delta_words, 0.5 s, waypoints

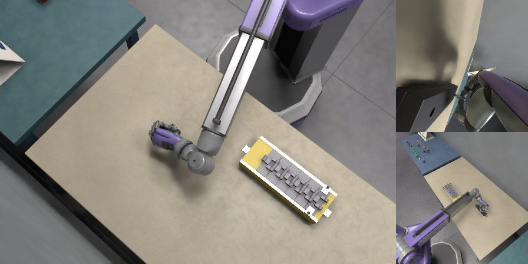R -108 1384 506, -7 45 89, -100 0 -8, 0, tips 17 37 104, 19 56 103, 7 35 82, -9 30 75, -18 32 67. Base. Camera 1426, 1 95 33, 100 -1 0

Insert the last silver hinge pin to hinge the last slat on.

R right 3 up 20 tipleft 1t500501499i500498499m500500500r500500498l501500500 B500500500
